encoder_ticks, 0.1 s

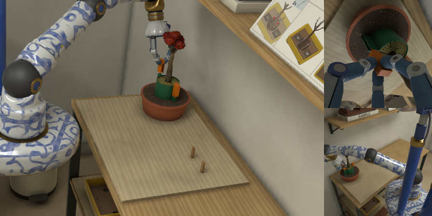R joints -64 58 -15 41 -11 89 109, 449 457 192, 26 -33 -91, 56 -72 42, 9, tips 0 -11 146, 12 6 147, -12 7 146. Torso joints 584. Base. Camera 440 -1360 1071, 2 86 -51, 99 6 14
1318,2711,1880,2514,1923,3063,3283,9,0,-11,146,12,6,147,-12,7,146,584,0,0,2048

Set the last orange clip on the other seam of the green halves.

1316,2699,1880,2539,1923,3044,3287,0,0,-5,144,-3,1,139,0,5,140,584,0,0,2048
